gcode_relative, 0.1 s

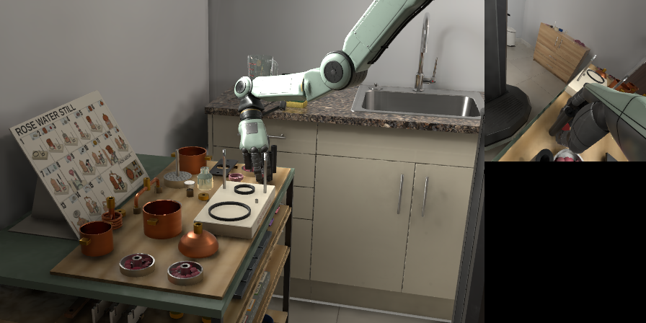R 505 -145 890, -15 -3 -99, -17 98 0, 15, tips 18 36 149, 31 67 150, 7 72 150, -14 51 68. Base. Camera 173 1445 1504, 23 -91 -33, -97 -24 1

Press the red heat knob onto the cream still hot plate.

G91 G1 X0.0 Y0.0 Z0.0 A0.0 B0.0 C0.0 S0.4
